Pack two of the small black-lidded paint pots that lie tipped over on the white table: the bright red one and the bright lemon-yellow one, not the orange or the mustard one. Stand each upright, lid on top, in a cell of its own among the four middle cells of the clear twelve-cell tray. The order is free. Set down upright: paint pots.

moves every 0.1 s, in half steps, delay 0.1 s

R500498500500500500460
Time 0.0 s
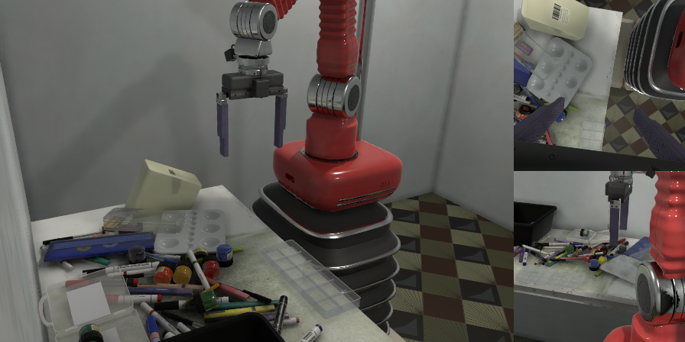C523 R500593499501600501588499547128

R496504494498502500460
R488512484494504498460
R476526470486508494500
R464542452478512494500
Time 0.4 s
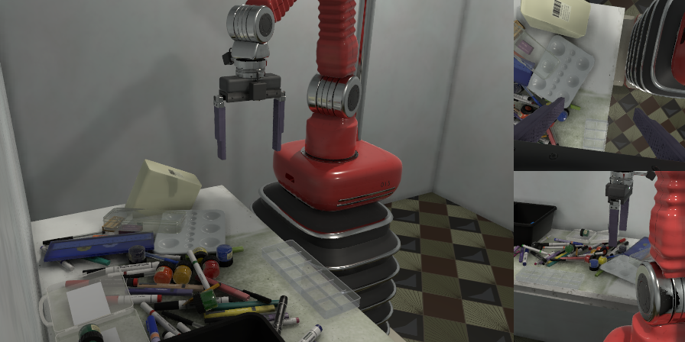C523 R499595497502600498589499545125

R454554440472516492460
R450558434470518492460
R448558434468518492460
R448558432468518492460
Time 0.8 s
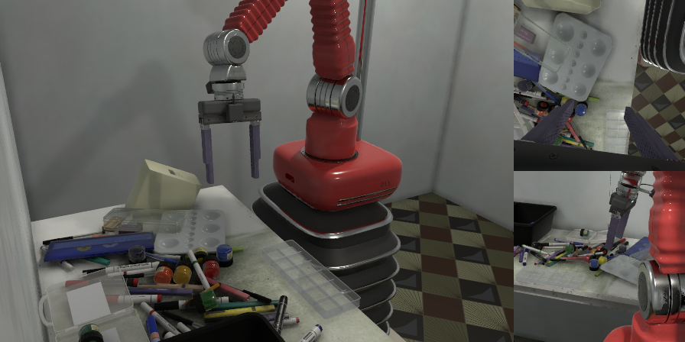C523 R489608484507597478594501534089

R448558432468518492460
R448560432468518492467
R452560438470518494500
R460560446476514494500
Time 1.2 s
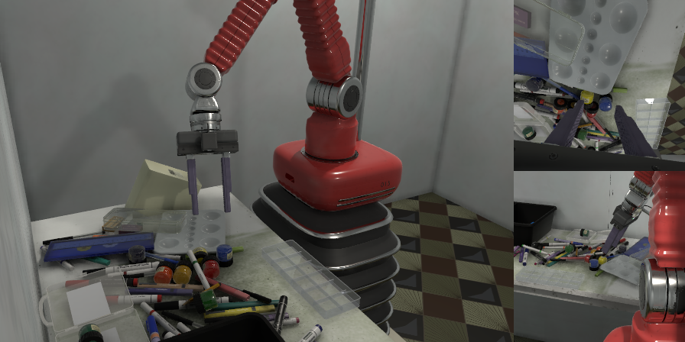C523 R478621469509589456598500521053

R472550460482510496500
R484536478
R494520490494504500500
hold
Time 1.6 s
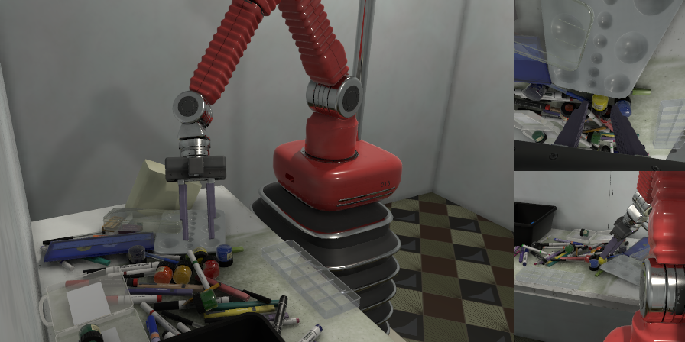C523 R473631462509584446599499515043

hold
hold
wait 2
R500496498
hold
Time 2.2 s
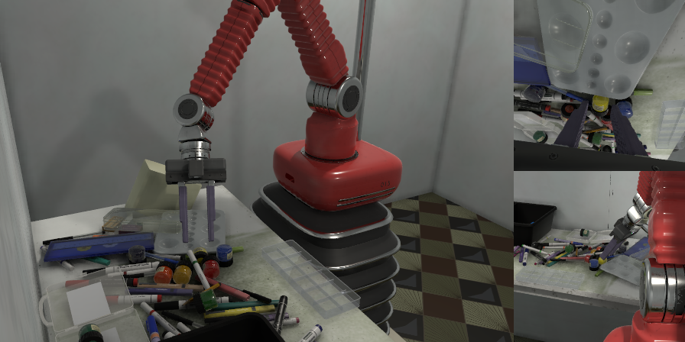C523 R473632462508583445599499514043

R500496500
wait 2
R500504496500498500500
R502510492
R502518486
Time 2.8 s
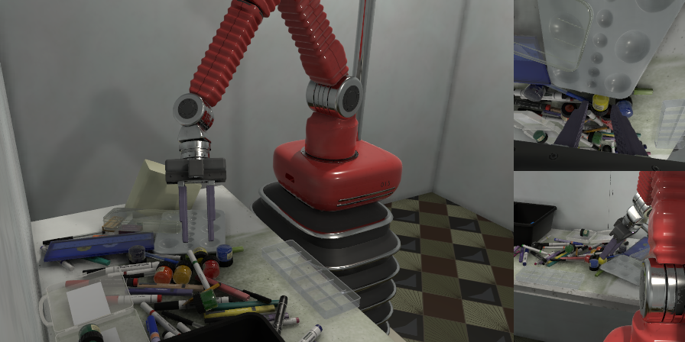C523 R473632461508583445599499514043

R502526482
R502526482
R502522486
R502514490
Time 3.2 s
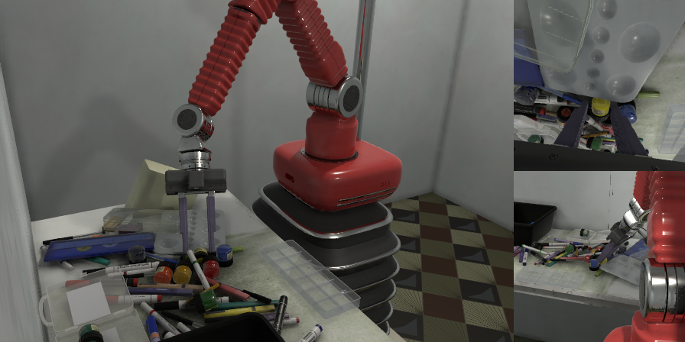C523 R474637458509583446599499515043

R502508492
R500502496
hold
hold
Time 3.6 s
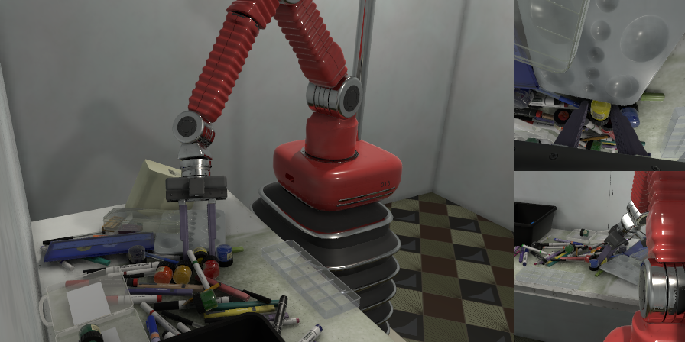C523 R474640456509583445599499514043

R500498500500500502460
R500498500500500500460
R500498500500500500460
hold
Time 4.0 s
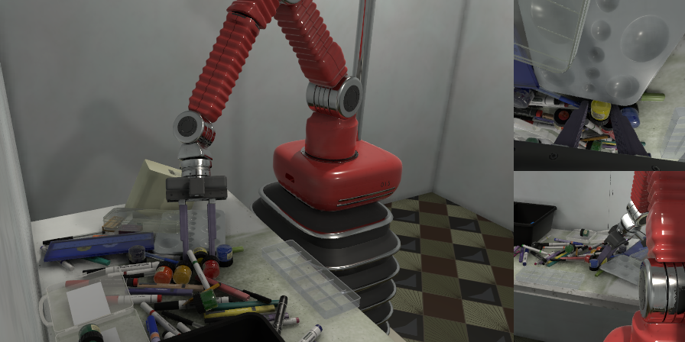C523 R474640456508583445599500514043

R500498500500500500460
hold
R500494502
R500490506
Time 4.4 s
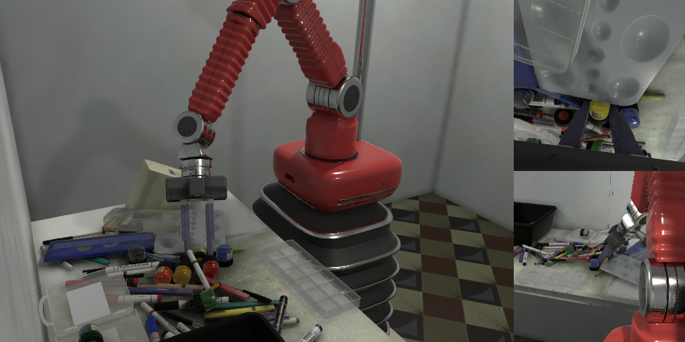C523 R474640456508583445599500514035

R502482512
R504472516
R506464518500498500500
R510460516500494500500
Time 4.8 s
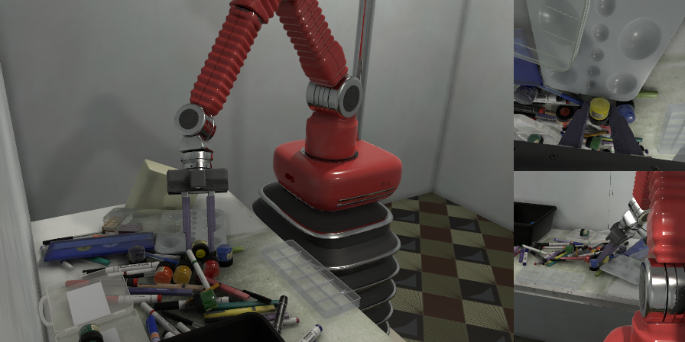C523 R475635459508583445599500514036

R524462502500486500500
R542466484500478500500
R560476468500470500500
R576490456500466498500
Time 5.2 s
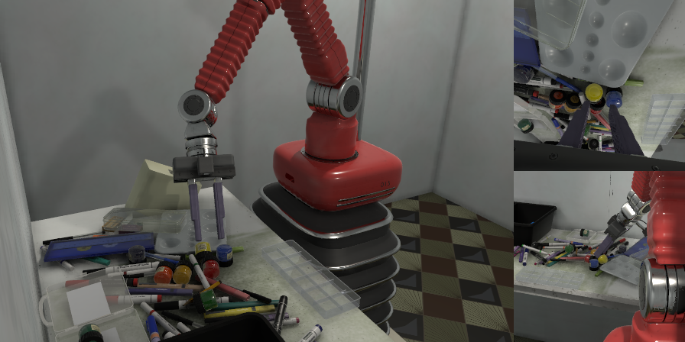C523 R481628458514583447596500527036

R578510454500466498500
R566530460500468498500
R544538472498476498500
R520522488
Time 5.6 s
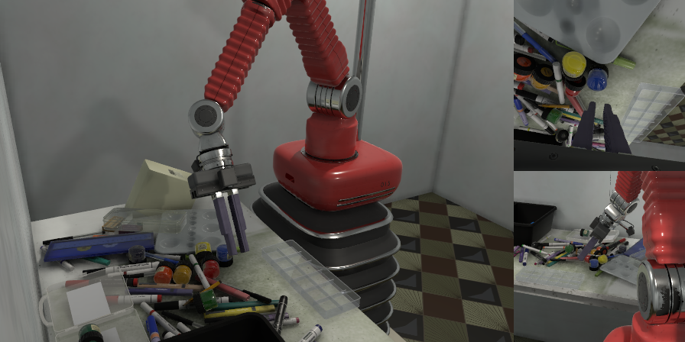C523 R496632449528583452587499549011

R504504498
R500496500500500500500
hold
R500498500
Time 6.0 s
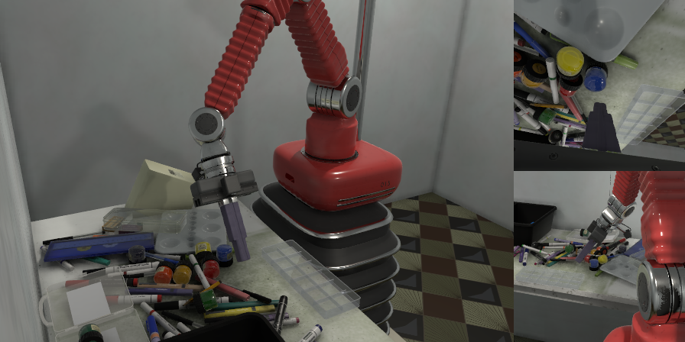C523 R498634448529583453586499551000

R498496502502500502540
R492494506506502504540
R484488512512506508540
R472482518518510512540
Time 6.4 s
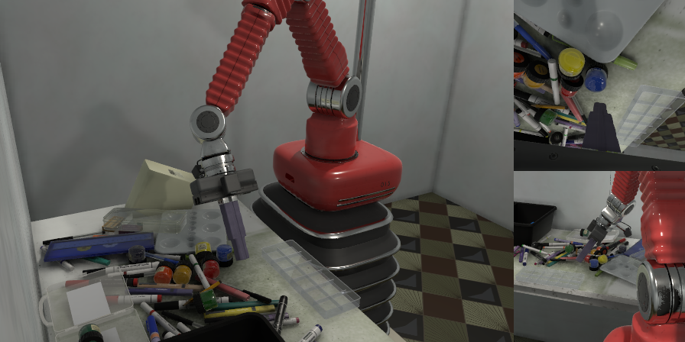C523 R497633449527585455586499550000

R466476522524510516540
R462474524528512518532
R460474526528512520500
R460474526528512520500
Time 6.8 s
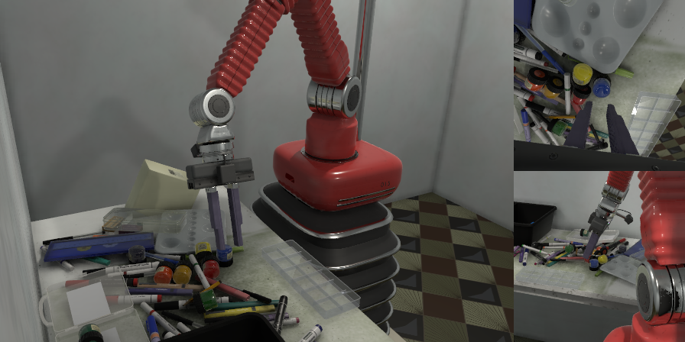C523 R489629454513594469590502543032

R460474526530514520500
R460476526530514520500
R460482526528512520500
R466492522524510516500
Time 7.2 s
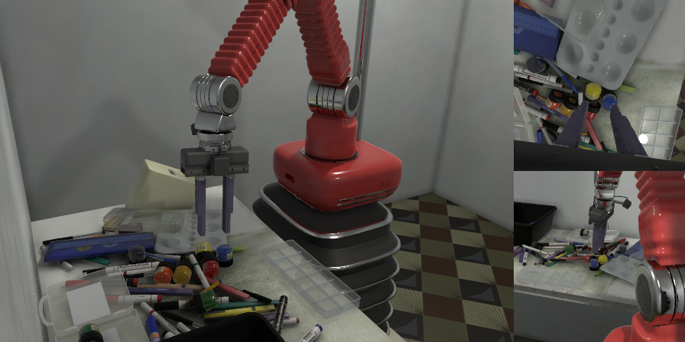C523 R480624459497599489593507535041

R476504516518508512500
R486514510510504508500
R494516504
hold
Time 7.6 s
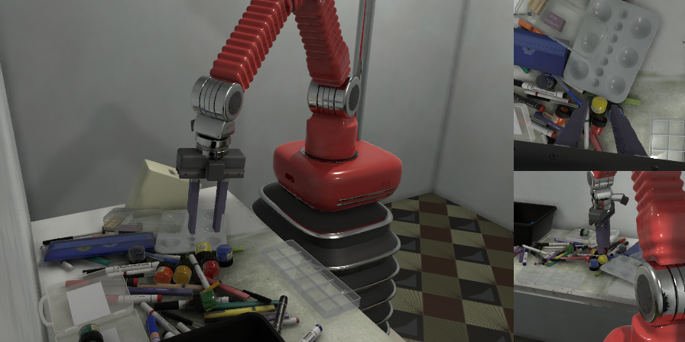C523 R476625462489599500594511532041

R500500500502500500500
hold
hold
R498504502
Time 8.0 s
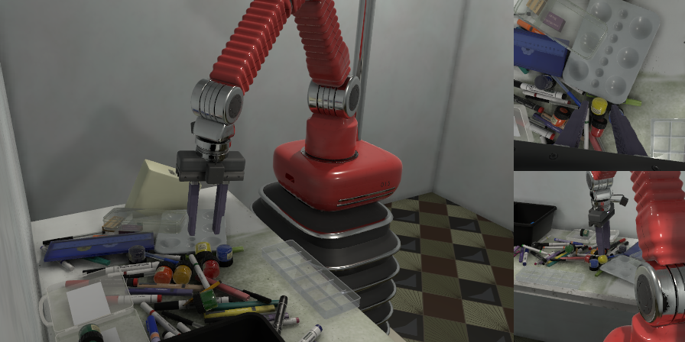C523 R476626462489599501594510532041

R498512502502500502500
R496524502
R496532500502500500500
R496534502
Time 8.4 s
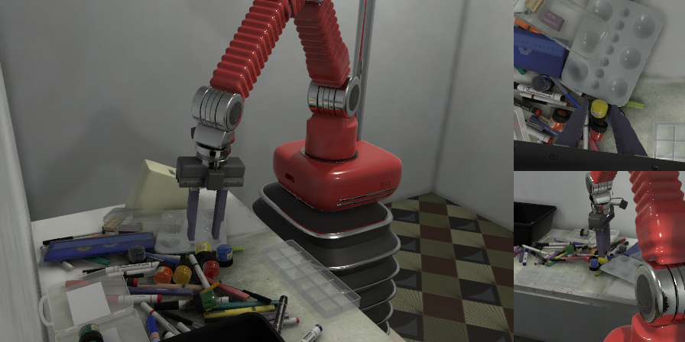C523 R475630463488599503594511532041

R496528502
R496520502
R498510500
hold
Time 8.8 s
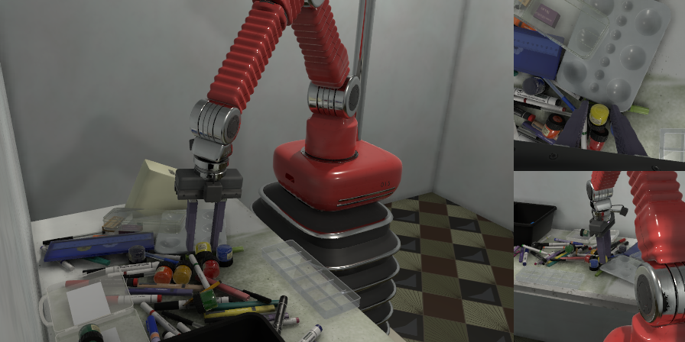C523 R474636463488599503594510532041

hold
R500498500500500500460
hold
hold
hold
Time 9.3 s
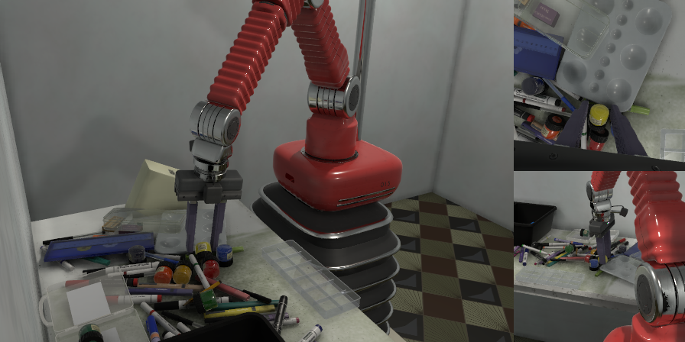C523 R474636463488599503594510532038

hold
hold
R500496502
R502488502
R504476502
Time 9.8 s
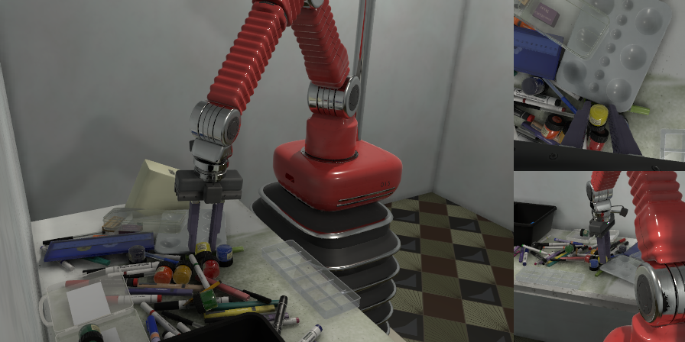C523 R474636463488599503594510532032

R508458502
R514444502496498498500
R520442498490496494500
R528450490484494488500
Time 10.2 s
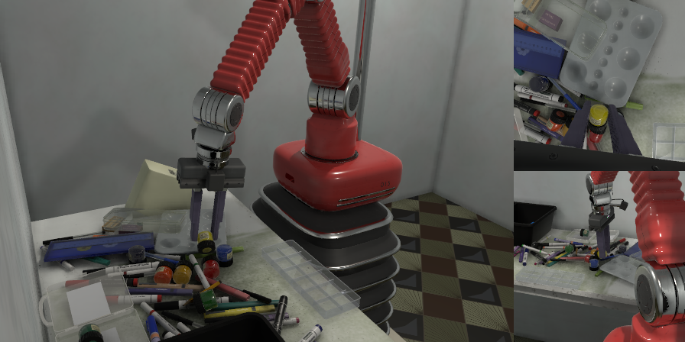C523 R476628463488599502594511533032

R540468478478492482500
R550484470472490480500
R556494466470490480500
R560500464470490480500
